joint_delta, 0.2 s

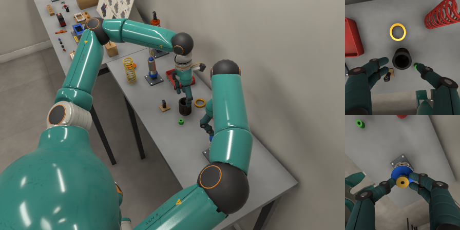R joints 148 32 -94 70 122 -89 91, 516 61 141, 0 0 -100, 91 -41 0, 28, tips 0 -23 145, 12 22 147, -12 22 146. L joints 145 88 -106 106 -69 87 -50, 494 304 85, 0 0 -100, -4 -100 0, 59, tips 0 39 145, 12 -38 147, -12 -38 147. Torso joints 348. Base. Camera 240 -401 826, 18 64 -75, 94 -34 -7

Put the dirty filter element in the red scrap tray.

R476500540501467479233501t500499500i500499500m500501500 L499500500500500499500501t500501500i500500500m500500500 B500500500
